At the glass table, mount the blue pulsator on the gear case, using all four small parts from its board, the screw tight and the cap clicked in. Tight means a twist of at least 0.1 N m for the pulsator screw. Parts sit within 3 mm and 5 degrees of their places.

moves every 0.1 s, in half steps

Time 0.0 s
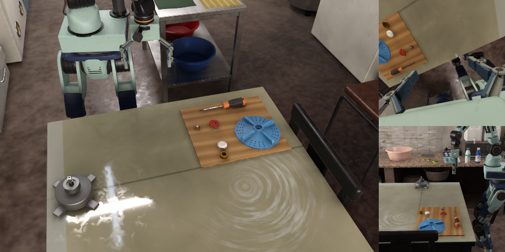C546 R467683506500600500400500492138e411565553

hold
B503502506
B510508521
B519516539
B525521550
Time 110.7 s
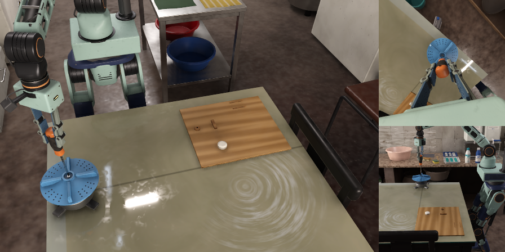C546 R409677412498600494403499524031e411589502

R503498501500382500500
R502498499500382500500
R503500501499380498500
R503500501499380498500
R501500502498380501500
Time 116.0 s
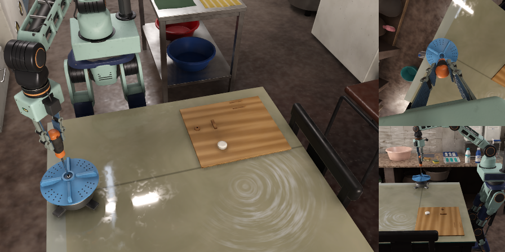C546 R409679413495600504551499586031e422597497

hold
hold
R502510499500524500500
R502510499500552500500
R502510499500570500500
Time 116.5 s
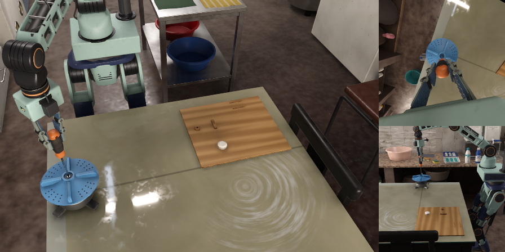C546 R409679413496600504561499579031e423598496

R502510499500576500500
R502510499501580502500
R502510499501580502500
R502510499501564502500
R502510499500546500500
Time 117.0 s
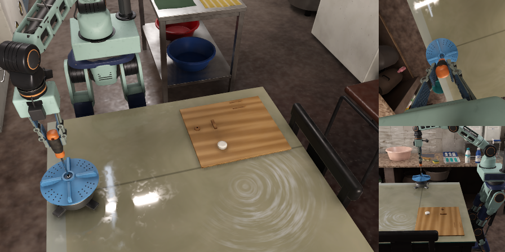C546 R409679413500600506599499516031e424600495

R502510499500524500500
hold
hold
R500502500
R500496500
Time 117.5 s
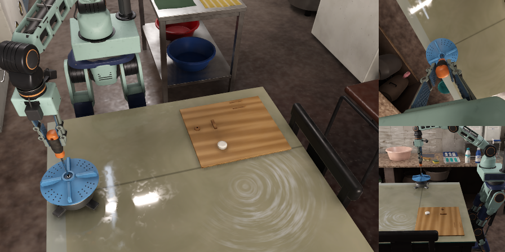C546 R409679413501600506600499506031e425600495

R500492500
R500488500500498500500
R500488500500484500500
R500496500500464500500
R500500500498430501500
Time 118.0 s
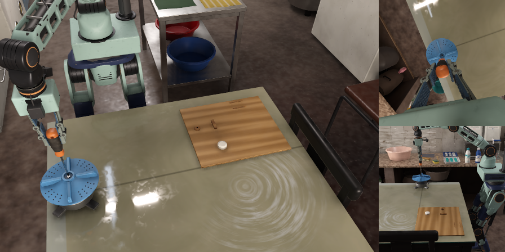C546 R409677413499600506597499525031e424599495

R498500501498400501500
R498498501500384500500
R497498499500382500500
R497500499500382500500
R499500498498382501500
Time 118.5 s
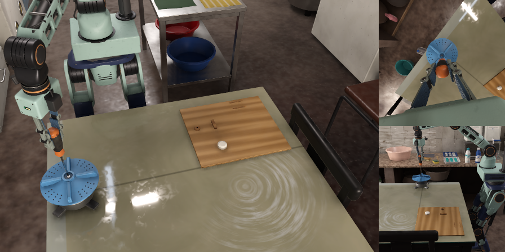C546 R409677413494600502523499597031e422595498

R499500498499380498500
R499498498499380498500
R498498496500382500500
R501498497498380501500
R501500497500382500500
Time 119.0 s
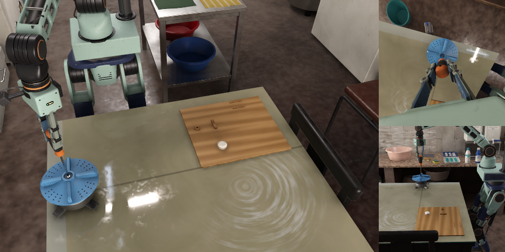C546 R409677412495600496430499571031e416590501

R502500499500382500500
R502498499499382498500
R502498499499380498500
R500500500498382501500
R502500499498380501500
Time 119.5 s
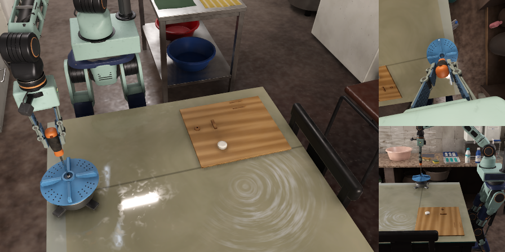C546 R409677412502600494409499458031e407589502

R503500501500380500500
R501500502500382500500
R501500502500380500500
R501498502498380501500
R501500502497382499500
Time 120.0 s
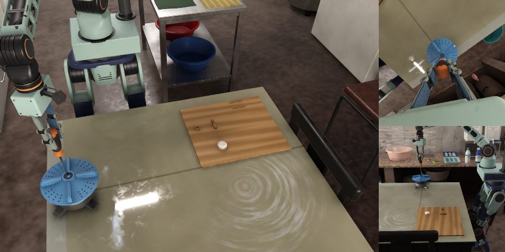C546 R410677413506600499499499400031e400592500

R501500502500380500500
R499500503500382500500
R501500502500386500500
R499500503498410501500
R500500500498442501500
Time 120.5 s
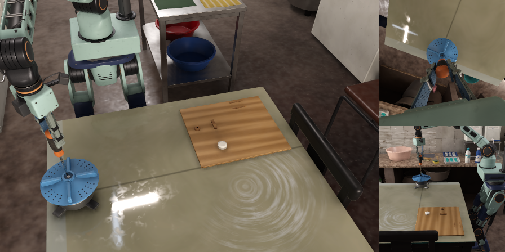C546 R410677413504600504579500438031e396597497

R499500503500472500500
hold
hold
R500498500500500500500
hold
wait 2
